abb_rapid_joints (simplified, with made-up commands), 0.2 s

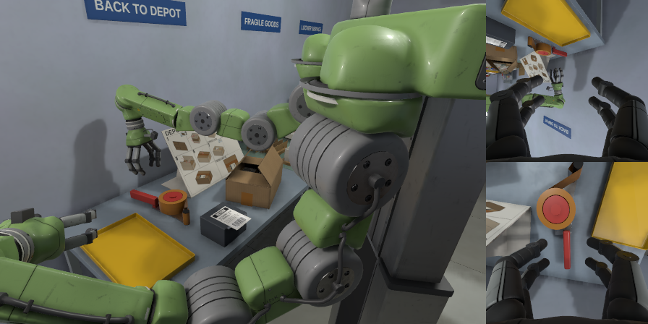R joints 12 53 31 18 61 -147 -25, 639 -312 172, -17 6 -98, 30 95 0, 61, tips 18 -38 147, 18 39 147, -18 38 146, -18 -39 147. L joints 25 5 53 67 125 -139 -96, 562 171 283, 29 -85 -43, 94 33 0, 75, tips 18 46 146, 18 -45 146, -18 -46 146, -18 46 146. Torso joints 687. Base. Camera 176 539 614, 11 -90 -41, -99 -13 3
T_ROB_R: MoveAbsJ [12.1,53.4,30.7,18.2,60.8,-147.3,-24.8], v10, fine, tool0;
T_ROB_R: g_MoveTo 60.6;
T_ROB_R: Set_thumb [18.0,-37.8,147.0];
T_ROB_R: Set_index [18.4,38.7,146.9];
T_ROB_R: Set_middle [-18.4,38.3,146.5];
T_ROB_R: Set_ring [-18.4,-38.5,146.9];
T_ROB_L: MoveAbsJ [24.9,4.8,53.1,67.0,125.3,-139.5,-95.8], v10, fine, tool0;
T_ROB_L: g_MoveTo 74.7;
T_ROB_L: Set_thumb [18.1,45.5,146.1];
T_ROB_L: Set_index [18.4,-45.2,146.2];
T_ROB_L: Set_middle [-18.4,-46.0,146.4];
T_ROB_L: Set_ring [-18.4,45.6,146.4];
Set_torso [687.0];
Set_base [0.0,0.0,0.0];

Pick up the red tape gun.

T_ROB_R: MoveAbsJ [12.1,53.4,31.3,17.9,61.4,-148.0,-24.1], v150, fine, tool0;
T_ROB_R: g_MoveTo 60.3;
T_ROB_R: Set_index [18.4,38.4,146.9];
T_ROB_R: Set_middle [-18.4,38.5,146.4];
T_ROB_R: Set_ring [-18.4,-38.2,146.8];
T_ROB_L: MoveAbsJ [25.0,5.0,53.6,66.8,125.6,-139.7,-95.2], v150, fine, tool0;
T_ROB_L: g_MoveTo 75.2;
T_ROB_L: Set_thumb [18.1,45.7,146.1];
T_ROB_L: Set_index [18.4,-45.5,146.2];
T_ROB_L: Set_middle [-18.4,-46.3,146.4];
T_ROB_L: Set_ring [-18.4,46.2,146.4];
Set_torso [661.8];
Set_base [-0.1,0.0,0.0];
